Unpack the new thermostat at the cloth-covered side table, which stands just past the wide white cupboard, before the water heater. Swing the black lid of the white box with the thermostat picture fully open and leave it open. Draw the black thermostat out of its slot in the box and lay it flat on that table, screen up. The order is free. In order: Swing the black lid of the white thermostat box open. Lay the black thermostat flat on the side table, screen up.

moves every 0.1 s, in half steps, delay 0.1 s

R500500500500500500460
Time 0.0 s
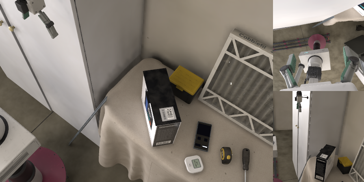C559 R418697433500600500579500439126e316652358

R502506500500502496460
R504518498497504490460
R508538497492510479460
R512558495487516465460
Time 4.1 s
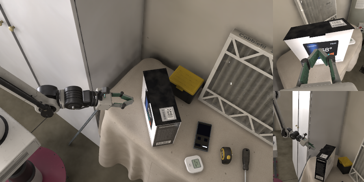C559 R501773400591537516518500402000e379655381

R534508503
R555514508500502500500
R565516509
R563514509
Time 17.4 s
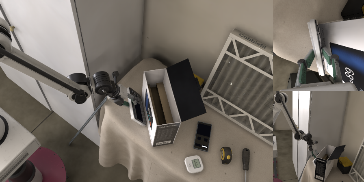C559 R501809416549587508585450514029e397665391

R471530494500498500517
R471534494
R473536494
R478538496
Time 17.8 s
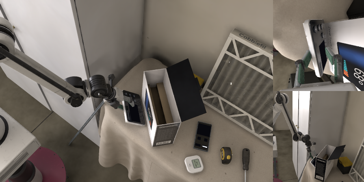C559 R497813415550586509585450514043e399666391

R482540497
R486542497
R488542497
R486538497
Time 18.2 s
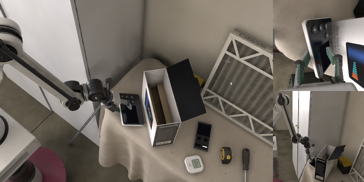C559 R493821414550586509585450514048e404669393

R480530496
R476518496
R469508495
R467500495
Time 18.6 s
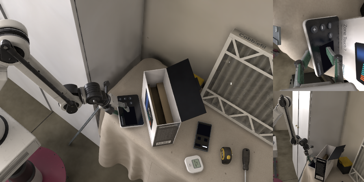C559 R490825414550586509585450515048e408672394

R463492495498500502540
R461474495499500506540
R457452494499500508540
R455422494499500510500
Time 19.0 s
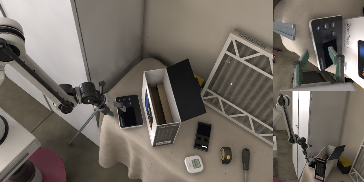C559 R484823413548587508586451515067e405670394

R453402492499500510500
R455396494499500510500
R459404493499500510500
R472426496
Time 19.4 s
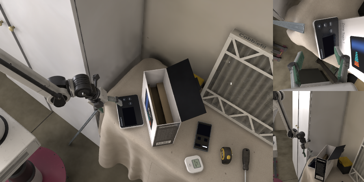C559 R476808411543590508589457515090e387659389

R482452497498500504500
R492476499
hold
hold
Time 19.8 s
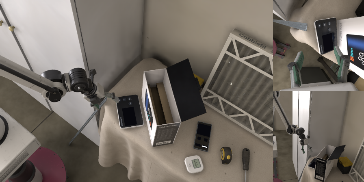C559 R473800411540591507590459515090e374654385

hold
hold
hold
hold
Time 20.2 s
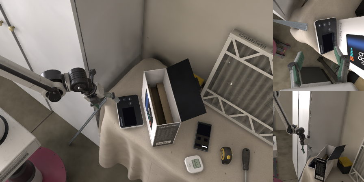C559 R473799411540591507590459516090e374654385

hold
hold
hold
hold
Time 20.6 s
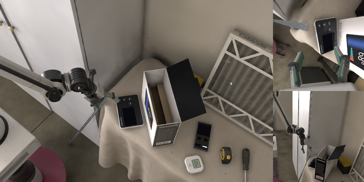C559 R473799411540591507590459516090e374654385

done
